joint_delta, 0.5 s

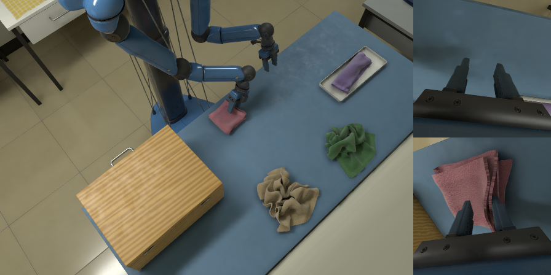R joints -56 29 51 -18 -101 54, 383 104 863, 5 -47 -88, -1 88 -47, 36. L joints 42 -12 117 10 -93 -40, 342 401 916, 26 0 -97, -1 100 0, 46. Torso joints 787. Base. Camera 1066 -493 2425, -37 23 -90, 63 77 -7

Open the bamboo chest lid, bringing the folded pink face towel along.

R501467606537503490500 L500500501500500500500 B500500500
